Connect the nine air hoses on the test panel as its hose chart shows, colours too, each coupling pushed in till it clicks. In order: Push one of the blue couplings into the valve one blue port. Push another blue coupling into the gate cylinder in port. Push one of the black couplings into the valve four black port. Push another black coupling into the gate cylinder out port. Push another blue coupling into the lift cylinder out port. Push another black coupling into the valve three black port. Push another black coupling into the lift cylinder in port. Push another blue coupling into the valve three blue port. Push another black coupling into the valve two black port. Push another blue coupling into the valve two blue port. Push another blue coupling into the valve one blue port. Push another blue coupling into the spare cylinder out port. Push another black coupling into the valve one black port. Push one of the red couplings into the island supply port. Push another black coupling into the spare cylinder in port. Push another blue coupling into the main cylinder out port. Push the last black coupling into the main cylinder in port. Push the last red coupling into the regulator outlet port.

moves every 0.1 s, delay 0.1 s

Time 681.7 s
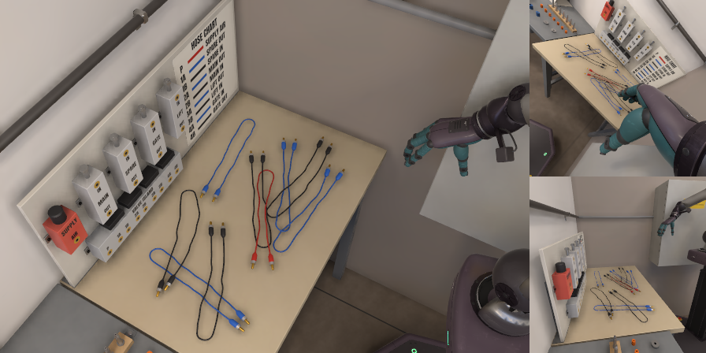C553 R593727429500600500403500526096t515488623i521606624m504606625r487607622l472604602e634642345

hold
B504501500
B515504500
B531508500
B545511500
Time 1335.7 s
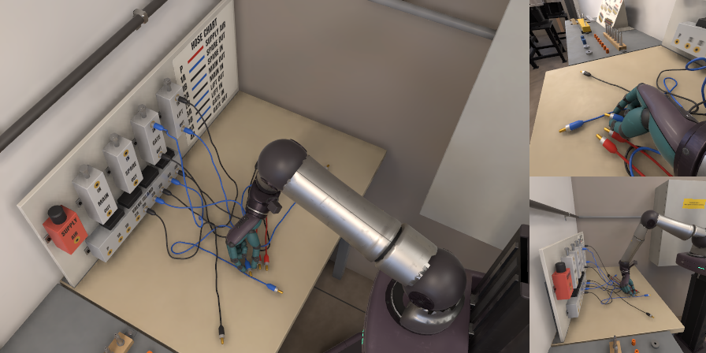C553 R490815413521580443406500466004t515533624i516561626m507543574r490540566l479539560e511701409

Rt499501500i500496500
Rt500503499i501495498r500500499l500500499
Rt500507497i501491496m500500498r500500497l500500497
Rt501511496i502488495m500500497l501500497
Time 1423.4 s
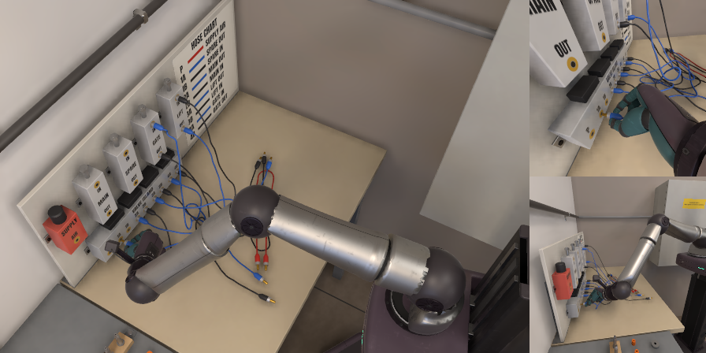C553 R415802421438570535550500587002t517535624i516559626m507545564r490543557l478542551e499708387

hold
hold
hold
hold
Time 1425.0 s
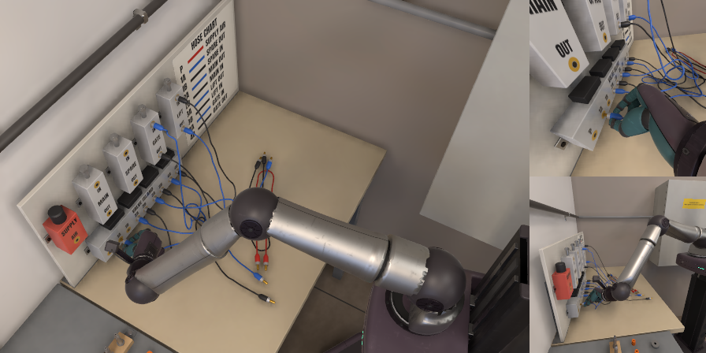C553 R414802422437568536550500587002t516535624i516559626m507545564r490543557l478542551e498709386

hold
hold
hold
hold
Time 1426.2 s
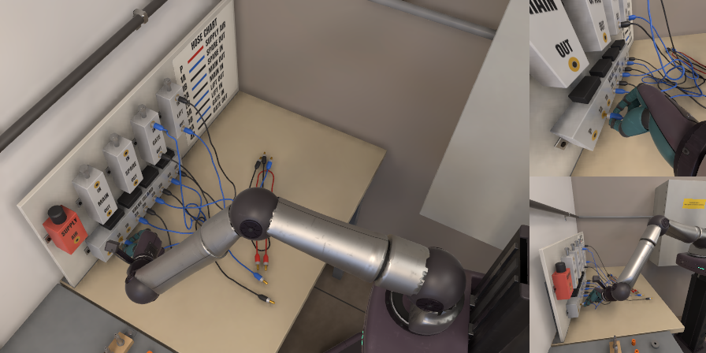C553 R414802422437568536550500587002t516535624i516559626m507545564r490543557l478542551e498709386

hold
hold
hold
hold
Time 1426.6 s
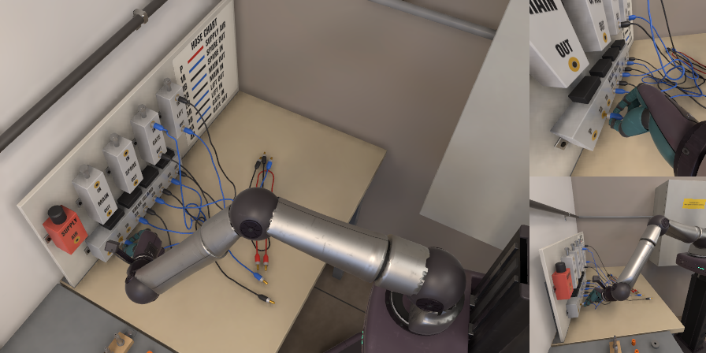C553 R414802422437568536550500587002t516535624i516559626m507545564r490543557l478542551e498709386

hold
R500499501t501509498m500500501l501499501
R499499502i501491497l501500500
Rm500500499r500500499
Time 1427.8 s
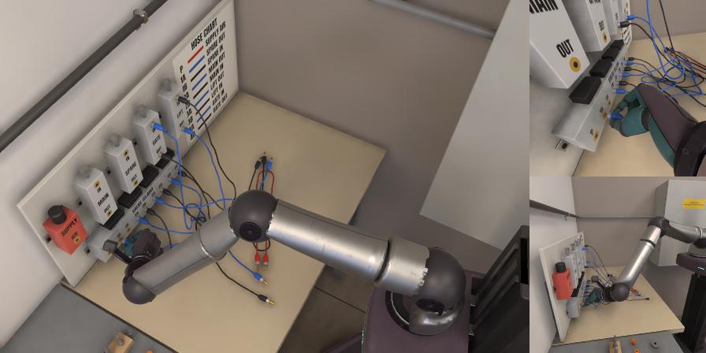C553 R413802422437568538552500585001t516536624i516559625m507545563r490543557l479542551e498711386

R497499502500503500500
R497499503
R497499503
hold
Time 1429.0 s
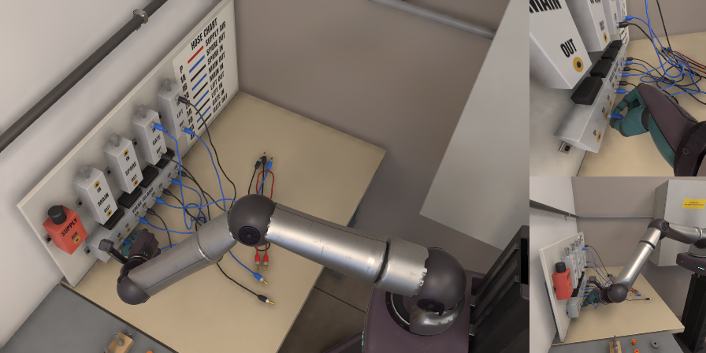C553 R412802423439568540555500583001t515536624i516559625m507545563r490543557l479542551e497713385

Rt506519493
hold
Rt505516494i503484494
R500499502t502507498i501493498
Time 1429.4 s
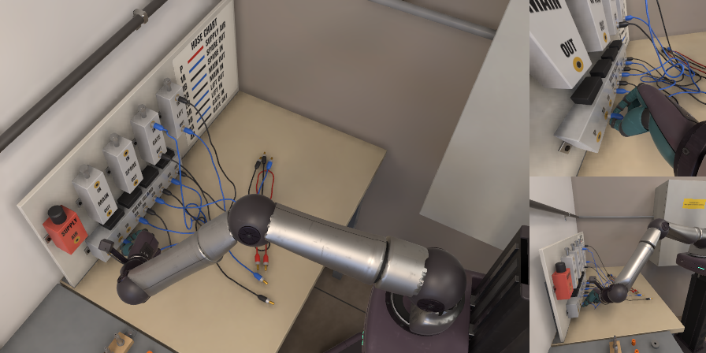C553 R412802423439568540555500584001t516536624i516559625m507545563r490543557l479542551e497713385

R502499500500500501500t500499500i500501500
R504500499501501507500t500497500i500503500
R507502497501502514500t500497500i499504500
R511504495501503520500
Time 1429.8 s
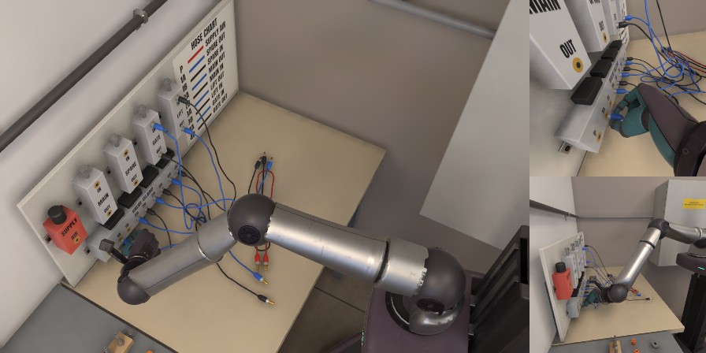C553 R412802423438567540555501583004t515533625i516561625m507545563r490543557l479542551e497712385

R514505494501504523500t500499500i500501500
R514505494502504524500t500498500m500500502r500498502l500498502
R512504495502504524500m500499507r500498504l500499503
R508503497501503519500t500499500m500500506l501497504
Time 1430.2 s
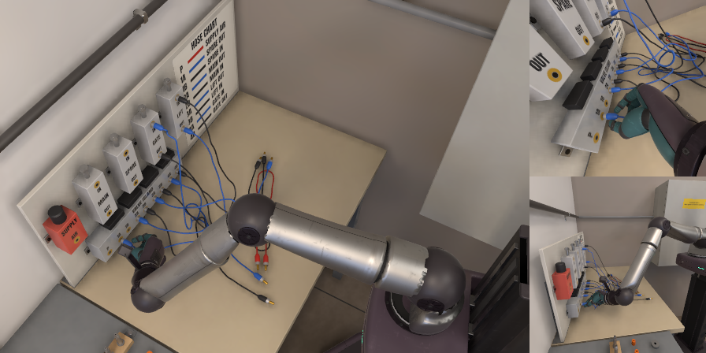C553 R415803421426552544557512581008t515531625i515563625m507545563r490542557l479541552e497711384

Rm500500503r500499506l500499505
R503500500m500498504
Rm500498504r500500504l500500503
Rm499500505
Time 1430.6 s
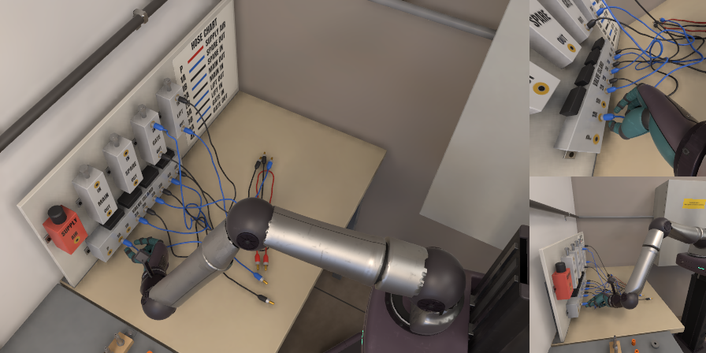C553 R416803421420539546556521580008t515530624i516563625m507544569r490540564l478539557e497712382

Rm499501502l500500502
Rm500501501r500500501l500500501
Rm500501501
hold
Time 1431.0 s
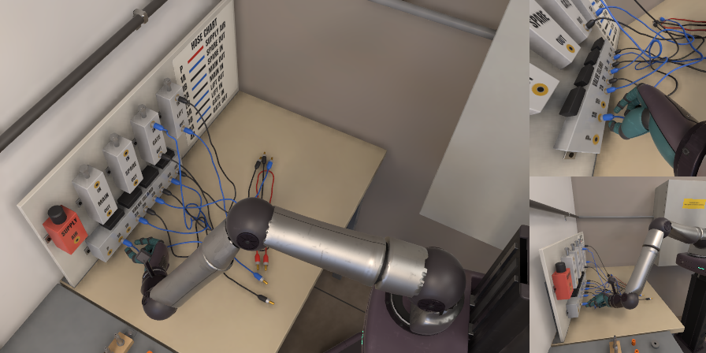C553 R417803421420539546556521580008t515530624i516563625m506543573r490540565l478539559e497712382

hold
hold
hold
R501499500t500503500i500498500
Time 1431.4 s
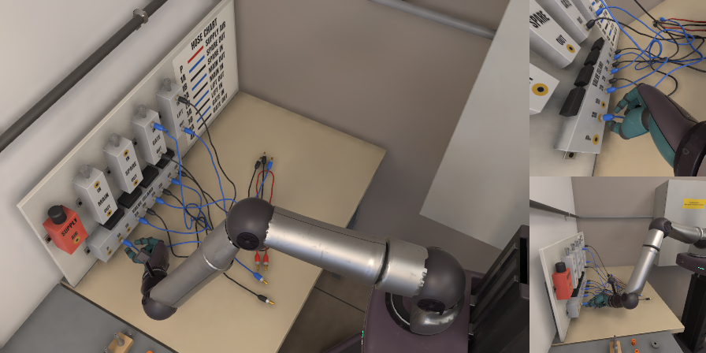C553 R417803421420539546556521580008t515530624i516563625m506544574r490540566l478539559e497712382

R500498500t500505500i500495500
Rt500505500
Rt500505500i501495500
Rt500505500i501495500
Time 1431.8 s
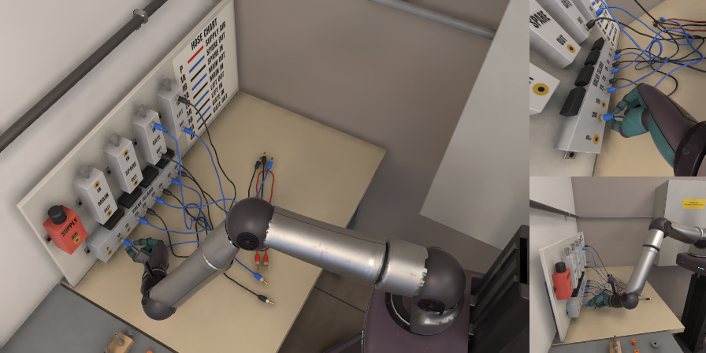C553 R416803421420539546556521580002t515534625i516559626m506544574r490540566l478539559e497712382

Rt500500499i501495500
Rt500503499i500497499
Rt501509497i501492497m500500498r500500498l501500498
R500499501t502516495i502487495m500500497r500500497
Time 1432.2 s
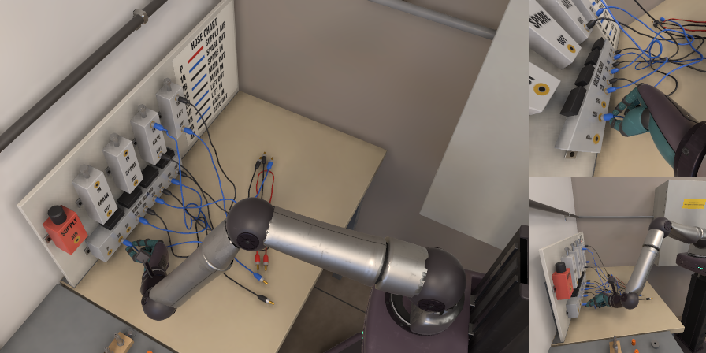C553 R417803420420539546556521580000t515535624i516556626m506544574r490540566l478539559e497712382

R499499501t502517494i502486494m500500497l501500497
R498498502t502517494i503484493m500500497r500500497
R496498503t502518494i503483493m500500497r500500497l501500497
R495498504m500500497
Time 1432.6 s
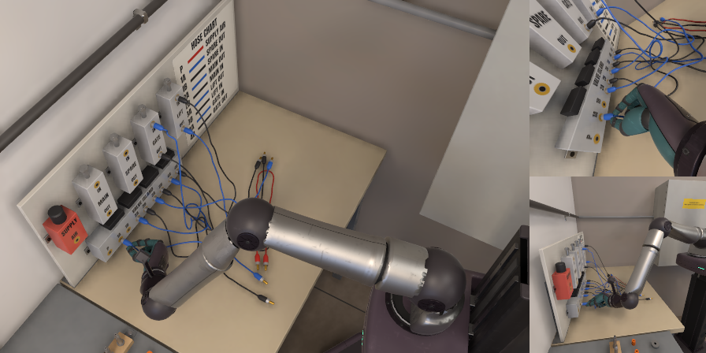C553 R416803420420539546556521580000t515538624i516555625m506544571r491540563l479539557e497712382

R493498505m500500497r499500497l500500498
R492498506501500501500m500500497l500500498
R491498507t503517493m500500497r500501497
R490497507m500500497l500501498
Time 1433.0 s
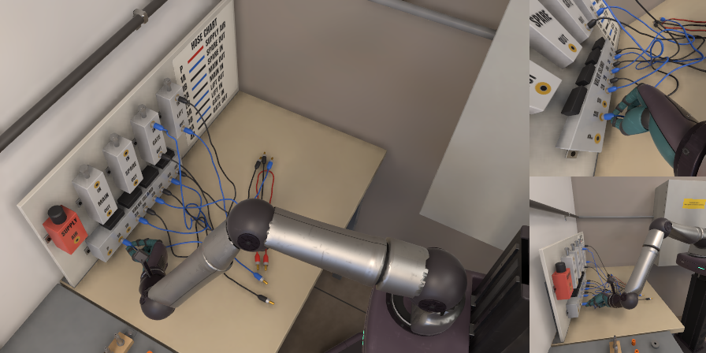C553 R416803421420539546556521580000t513539624i516556625m506544567r490540559l479539554e497712382

R489497507
Rm500500497r499501498
hold
Rr499501499l500501499
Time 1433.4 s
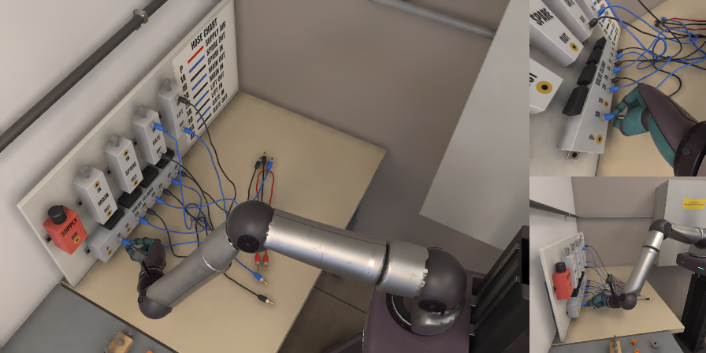C553 R415803421420539546557520580000t513539623i516556626m506545564r490541557l479540552e496714382

hold
hold
hold
hold
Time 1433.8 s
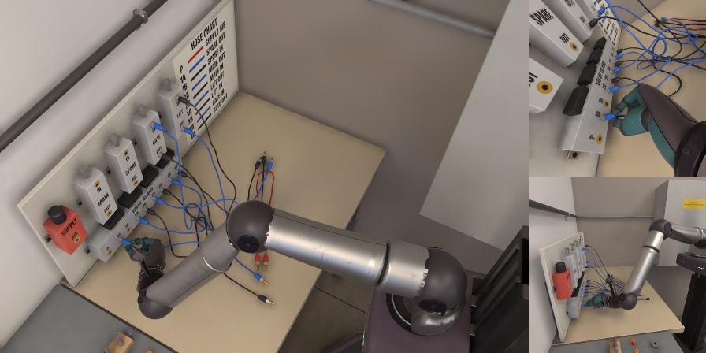C553 R415803421420539547557520580000t513540623i516557626m506545563r490542556l478541551e496714382

hold
hold
R497498502t504515495r500501500l500501500
R501499500t503508497i502489496m500500502r500500502l500499501
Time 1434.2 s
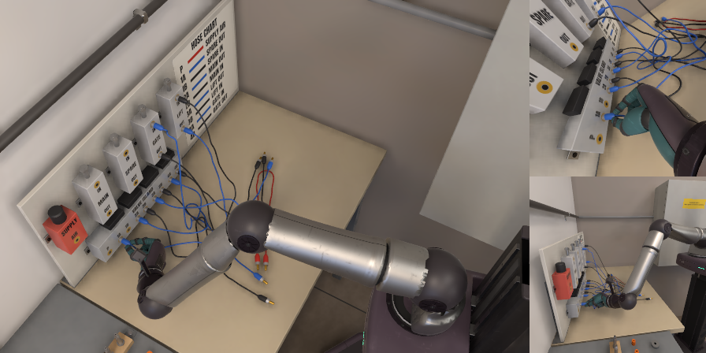C553 R415803421420539547557520580000t513540623i516557626m506545563r490542556l478541551e496714382

R502499500t503497500i500500499m500499507r500499506l501498505
R504497499501500499500t502491501i499506500l501498505
R508490495509500493500t502491501i499507500m500500508r500499507l501499506
R516480490516500486500t501492501i499507500m500500505l500500504
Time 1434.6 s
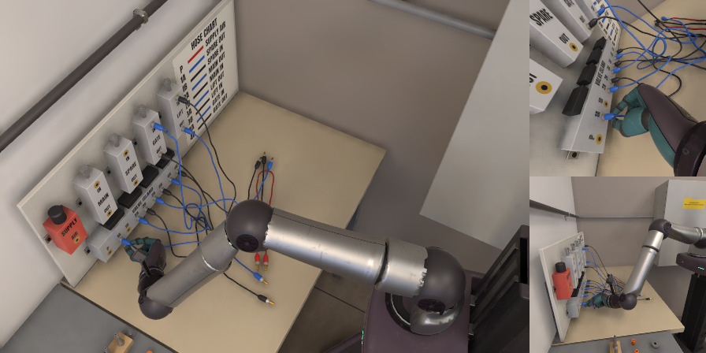C553 R415803421420538546556520580000t514536624i516558625m506543568r490541561l479539555e496713382

R531471484514501484500t501497500i500503500m500499503r500499503
R544463481506503485500t501500500i500501500m500500502
R556462481498505487500t500501500i500499500r500500501
R564464484494507489500
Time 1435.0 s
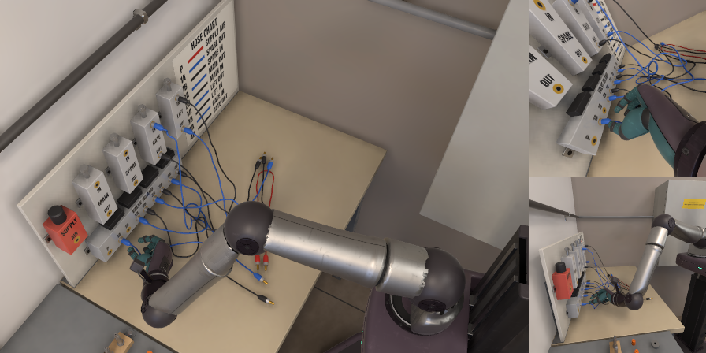C553 R422796418426543552558502581009t515529624i515564625m507543574r490540566l478539559e497707378

R569468490492509490500
R572471495492511491500
R573475503492512491500
R574479509492514492500
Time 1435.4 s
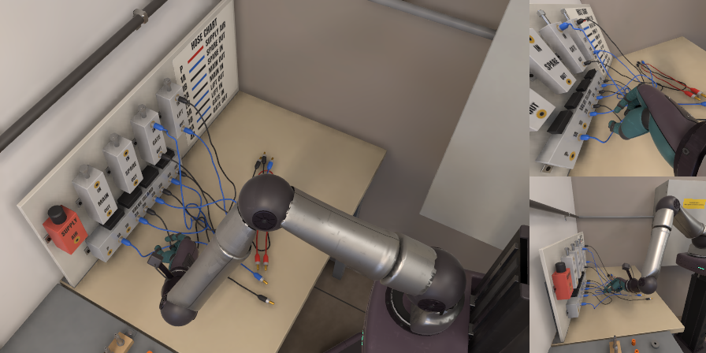C553 R442786414436554554565500576009t515530624i515563625m507544574r490540566l478539559e504688381

R573482517493515494500
R572485523494516495500
R570489530494517495500
R568493536494518496500
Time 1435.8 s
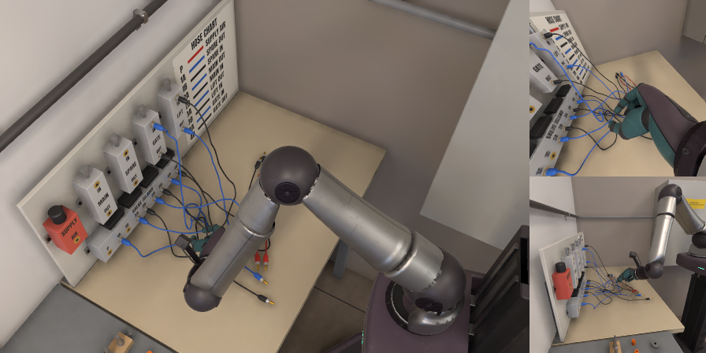C553 R464781418448563558575500566009t515530624i515563625m507544574r490540566l478539559e513676385

R564497542494518496500
R560501547495518497500
R554504553495518497500
R549508557496518498500
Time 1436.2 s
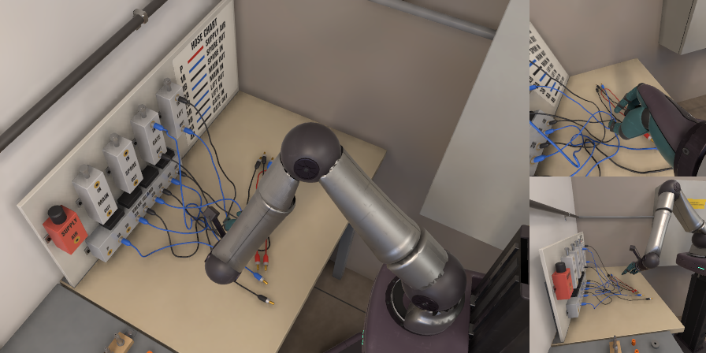C553 R484779430462568563586500552009t515530624i515563625m507544574r490540566l478539559e522670392

R544511562496518498500
R539514564496518499500
R534517566496518499500
R528520567496517499500
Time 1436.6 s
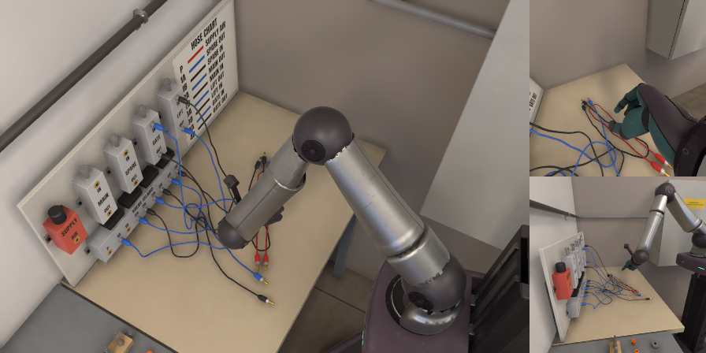C553 R499783448476572565594500534009t515530624i515563625m507544574r490540566l478539559e527671402

R523523569497516499500
R517527570497516499500
R510530569498515500500
R503533567498514500500
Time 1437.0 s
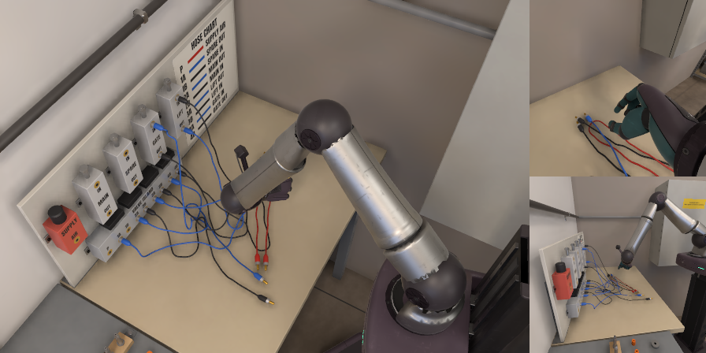C553 R506790470489575566599500517009t515530624i515563625m507544574r490540566l478539559e528679413

R498536560498512500500
R494538550498510500500
R494535535499507500500
R495530521
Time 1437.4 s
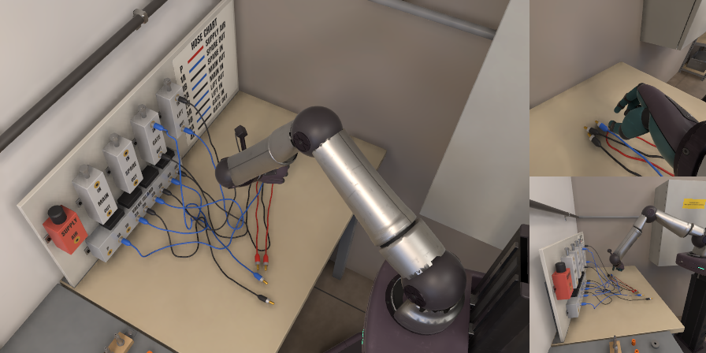C553 R506801489498576565600500503009t515530624i515563625m507544574r490540566l478539559e526695423

R498520510500502501500
hold
hold
hold
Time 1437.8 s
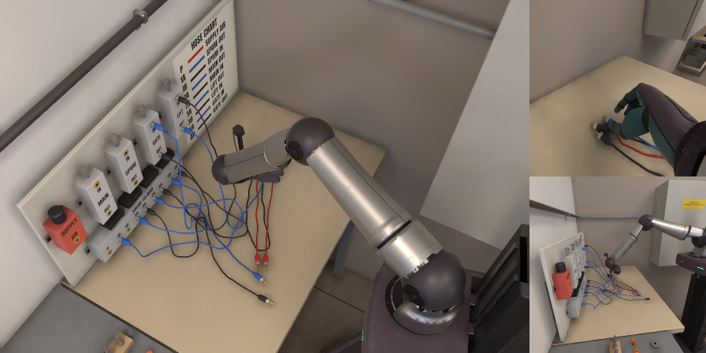C553 R505808495501577564600500499009t515530624i515563625m507544574r490540566l478539559e525705426

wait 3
R500499498
hold
hold
R501502501500502500500
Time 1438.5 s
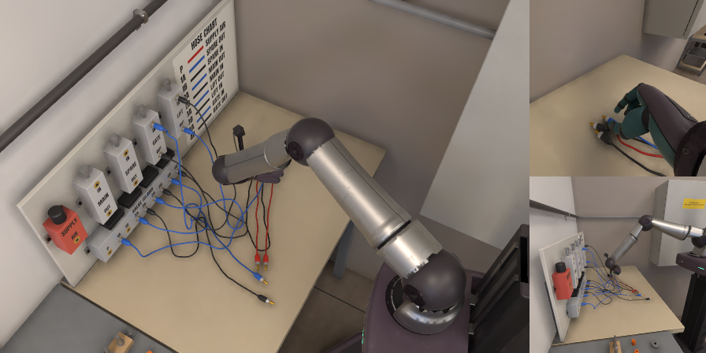C553 R505809495500577564600500499009t515530624i515563625m507544574r490540566l478539559e525706426

R502505503500504500500
R502508505
R502510506
R502510504
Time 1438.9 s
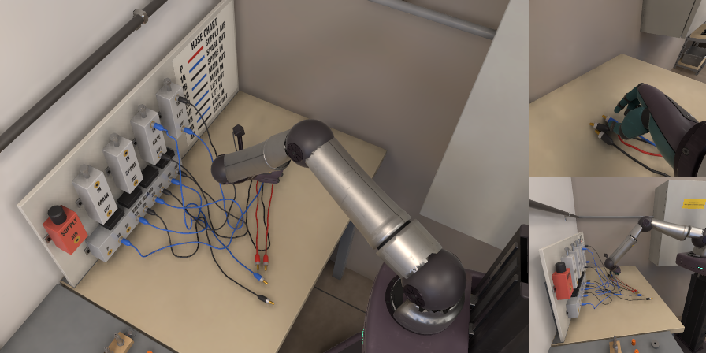C553 R505810495502577564600500496009t515530624i515563625m507544574r490540566l478539559e525708427

R502508502
R502507500
R502506500
R501505499
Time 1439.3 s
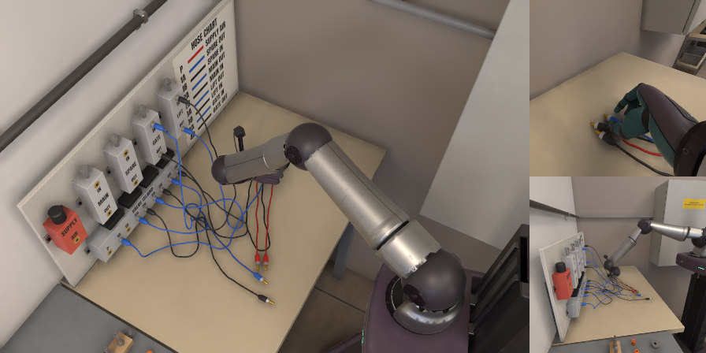C553 R505813497503577564600500496009t515530624i515563625m507544574r490540566l478539559e524711428

R501504499
hold
R501501499
hold
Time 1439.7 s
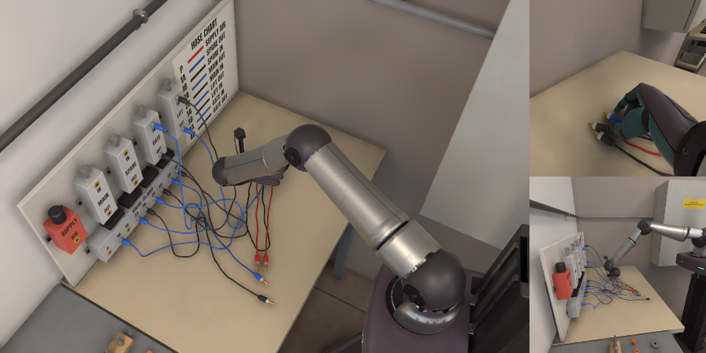C553 R506815497503577564600500496008t515530624i515563625m507544574r490540566l478539559e524712428

hold
hold
hold
hold
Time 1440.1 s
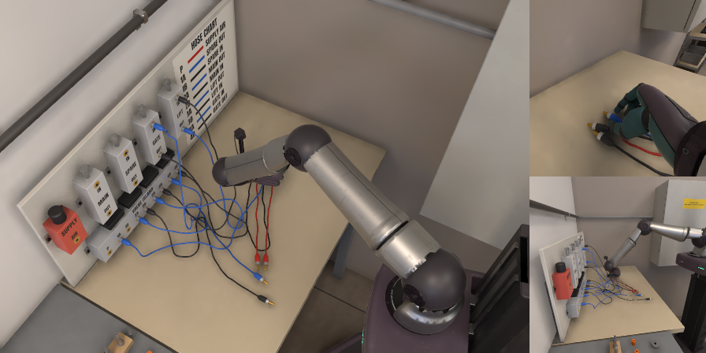C553 R506815497503577564600500496008t515530624i515563625m507544574r490540566l478539559e524712428

R500500499500504500500t499505500i500496500
R500500499500508500500
Rt500505500i501495500
Rt500506500i501495500
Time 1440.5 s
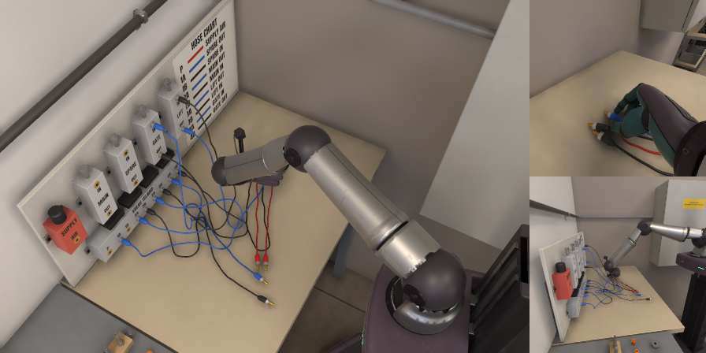C553 R506815496504577564600500493004t515533625i515561625m507544574r490540566l478539559e524713428

Rt500504499i501497499
Rt500508497i501493497m500500498r500500498l501500499
Rt500512495i501489495m500500497r500500497l501500497
R501500500t500510496i501490496m500500497
